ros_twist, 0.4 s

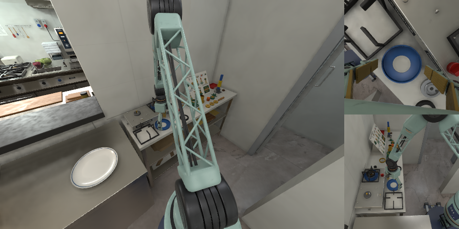R 595 -428 29, 0 0 -100, 49 -87 0, 164. Base. Camera 34 142 758, 48 -62 -62, -79 -62 0

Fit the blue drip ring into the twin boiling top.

twist: {linear: {x: 0.001, y: 0.000, z: -0.034}, angular: {x: 0.00, y: 0.00, z: 0.00}}
gripper: {position: 0.164}
cmd_vel: {linear: {x: 0.000, y: 0.000}, angular: {z: 0.000}}
